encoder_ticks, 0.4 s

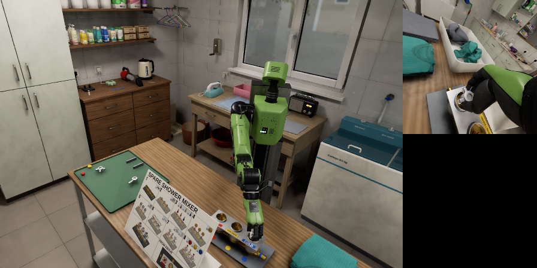R joints 58 -9 63 -84 -5, 724 -52 949, -1 3 -100, 98 20 0, 27, tips 15 26 124, 24 68 125, 6 68 125, -10 43 56. Torso joints 637. Base. Camera 1490 -160 1775, -87 -14 -47, -18 98 3
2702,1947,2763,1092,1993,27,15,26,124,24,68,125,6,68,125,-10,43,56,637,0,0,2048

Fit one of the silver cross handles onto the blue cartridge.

2702,1948,2762,1091,1993,33,15,22,124,24,72,126,6,72,125,-10,43,56,637,0,0,2048
